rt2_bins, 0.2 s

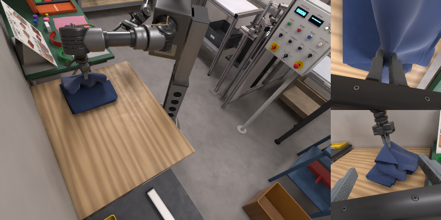R 336 -96 278, 42 90 -10, 91 -42 0, 110. L 486 245 170, 0 0 -100, 63 -78 0, 12. Base. Camera 99 1072 1048, -10 -61 -79, -98 -7 18

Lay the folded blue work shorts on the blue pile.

0 128 128 128 128 128 128 0 123 134 120 128 128 128 243 128 128 128
